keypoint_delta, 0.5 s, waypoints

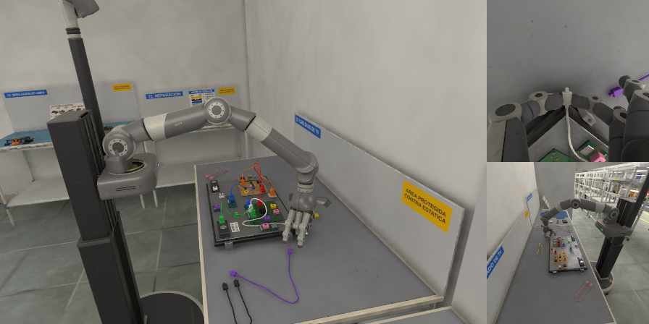R 197 713 1020, -7 98 -18, -57 -19 -80, 11, tips 0 -19 157, 30 94 176, 0 15 160, -30 99 175. Base. Camera 739, -2 36 93, 100 6 0

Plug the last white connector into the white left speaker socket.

R471520525554479440567481457t500505498i500501500m500490496r500500500 B500500500
